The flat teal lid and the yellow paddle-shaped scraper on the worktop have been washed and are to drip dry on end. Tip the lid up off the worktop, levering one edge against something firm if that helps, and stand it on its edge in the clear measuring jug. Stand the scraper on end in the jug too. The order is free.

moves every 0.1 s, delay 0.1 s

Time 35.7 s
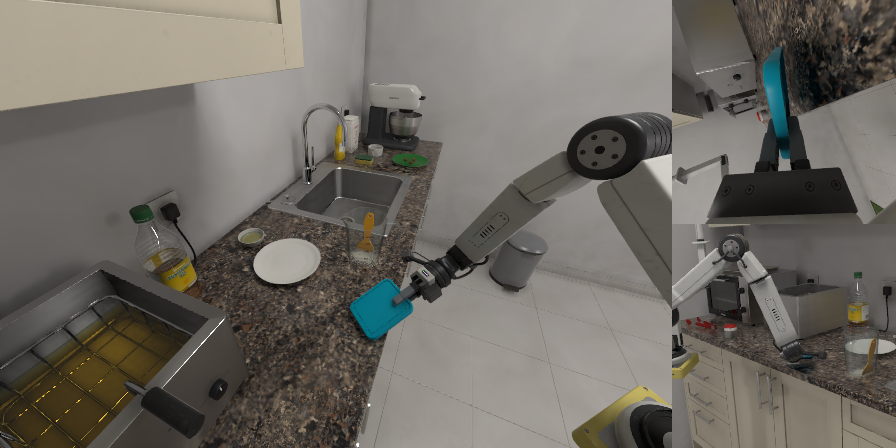C536 R531621346420545461540589520010

R492486517509491485500
R493489517509491485500
R493488517510492486500
R494487516510491486500
R495485517511490487500
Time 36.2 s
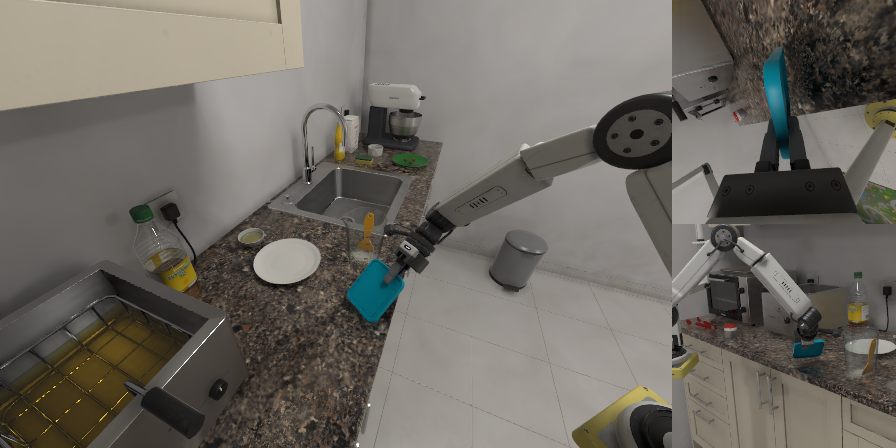C536 R527614355441570460557571541010

R495482517511489487500
R496479517511489488500
R497475517510488490500
R499472517510486491500
R500468517510485492500
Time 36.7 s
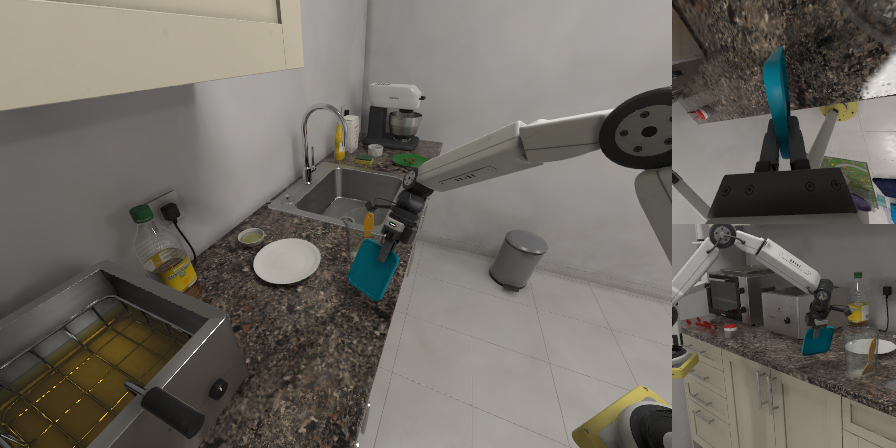C536 R525604363464586465560550562010

R500465516510484493500
R500463516509484494500
R501463517509484495500
R501466518510484496500
R500469520510484496500
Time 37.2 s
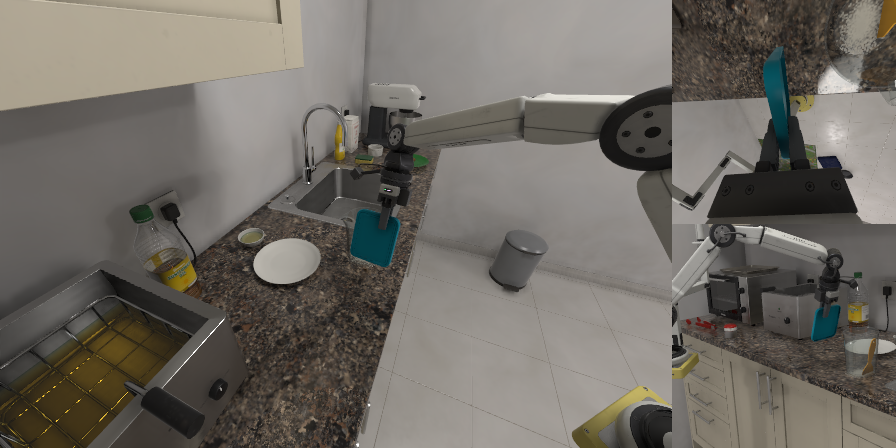C536 R526584373486596475542528586010

R499474524510484496500
R499480529511484497500
R498488534511483498500
R498494538511484499500
R497498541511484499500
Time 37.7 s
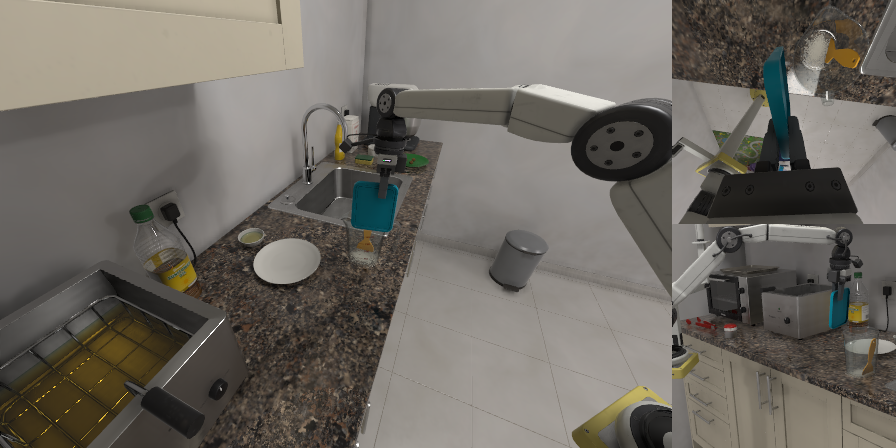C536 R525573386496599490518510598010

R497499542511484500500
R497500529508489500500
R499500512
hold
hold
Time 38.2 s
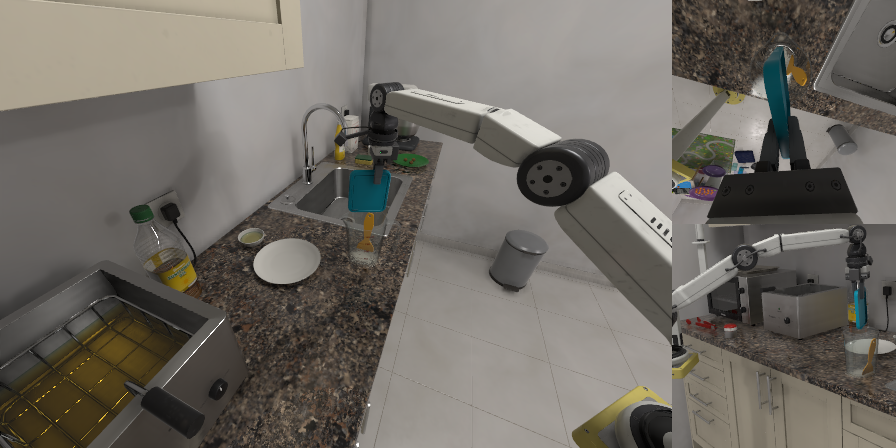C536 R524573402498600504497496600010

R498508499498506501500
R496516498497511501500
R496520499497509500500
R497518500498503499500
R497518500
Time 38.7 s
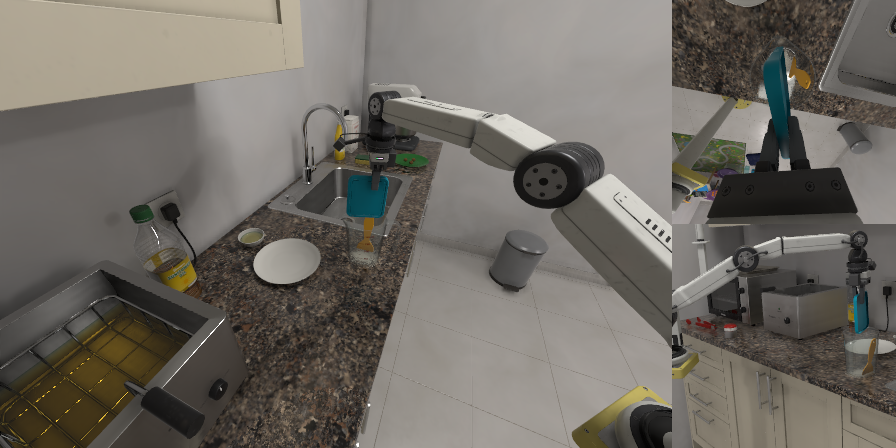C536 R523578402497600502507499600010

R497516500499500500500
R496515500
R495513501
R496508500
hold
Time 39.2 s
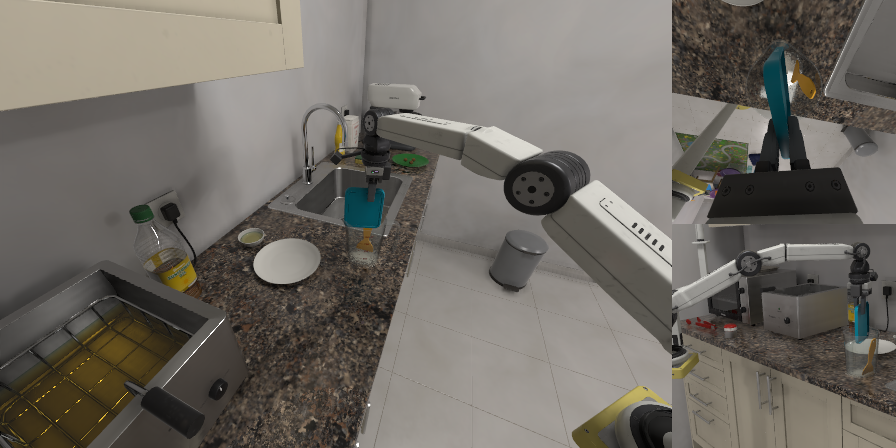C536 R521586402498600500507500600010

hold
R500500500
hold
R502501501500499500500
R503503501500497500500
R503504501500496500500
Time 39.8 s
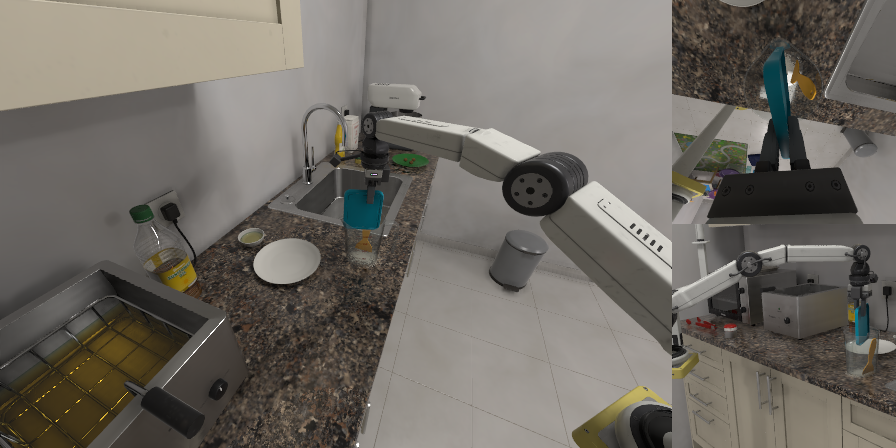C536 R521587402498600500506500600010

R502505501500496500500
R502505501500497500500
R501505501
R500505500501499500500
R500506500
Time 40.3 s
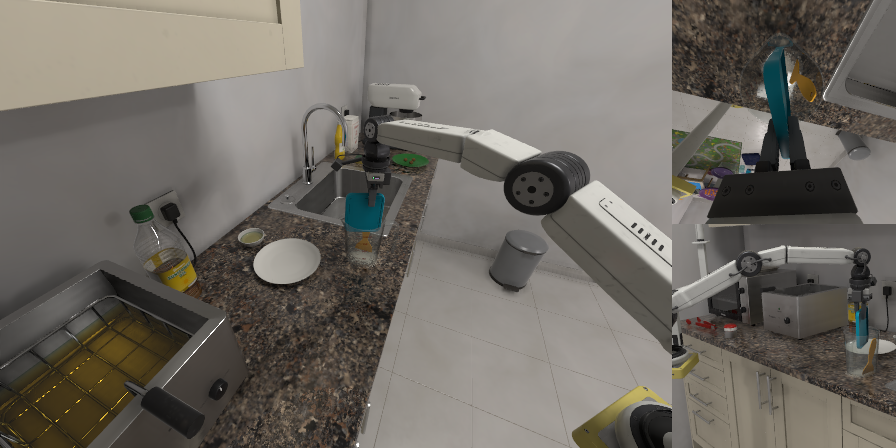C536 R522590402498600500501500600010

R500505500
R500505500
R500506500
R500506500
R500505500
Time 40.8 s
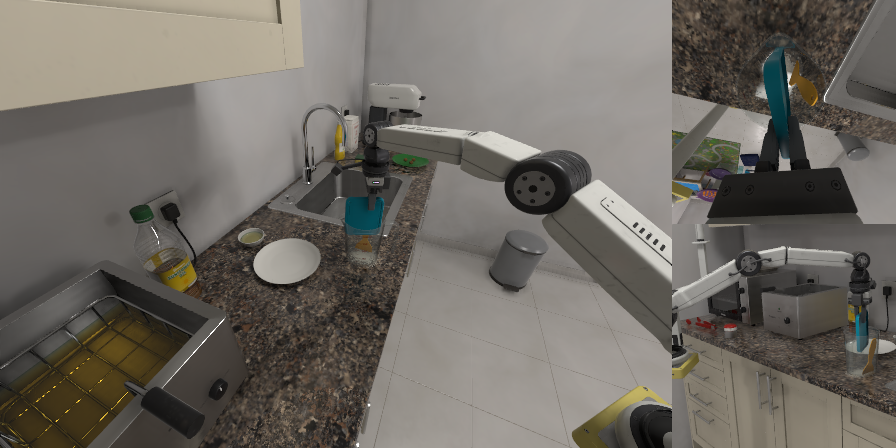C536 R522593402498600501501499600010

R500500500
hold
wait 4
R500500500500500500530
hold
hold
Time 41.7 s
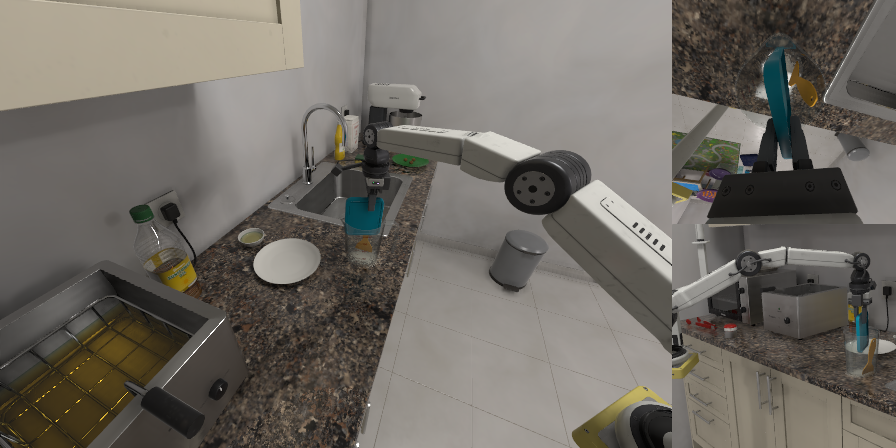C536 R522593402498600500501500600025

hold
R500498500
R504486499
R508472498
R511463498
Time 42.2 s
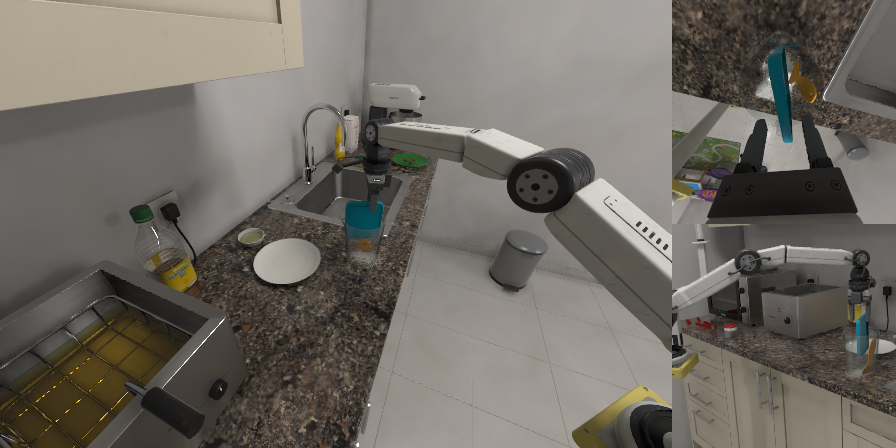C536 R524587402498600501501499600040

R511462498
R512463498
R511464498
R507476498
hold
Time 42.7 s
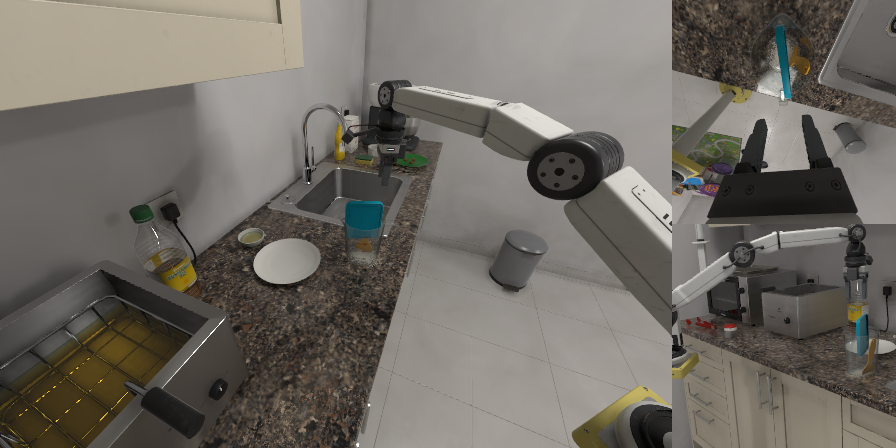C536 R529570401498600501501499600040

R500500500
hold
hold
hold
hold
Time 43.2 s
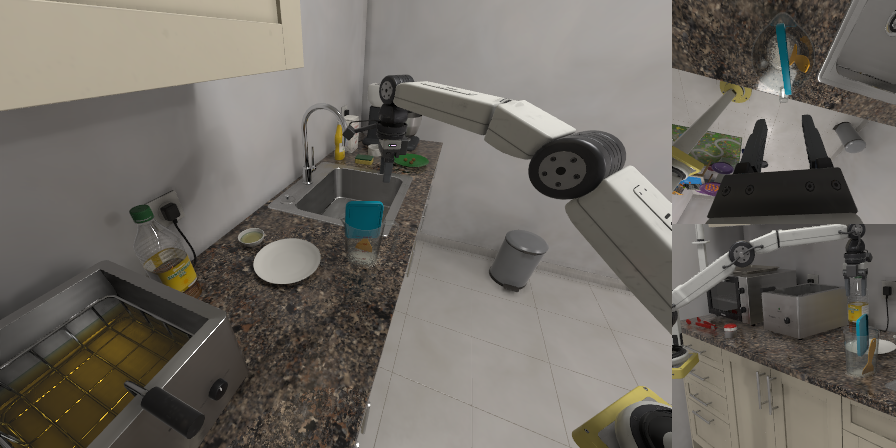C536 R529569401498600500501500600040

hold
hold
hold
hold
hold
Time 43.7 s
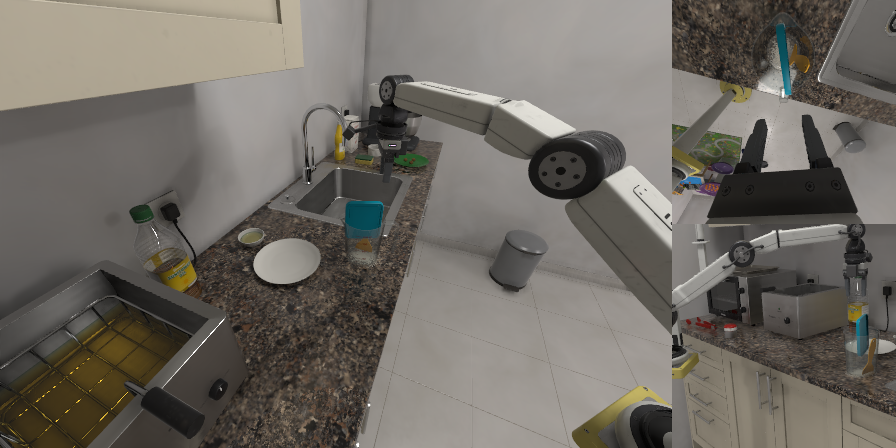C536 R529569401498600501501500600040

done
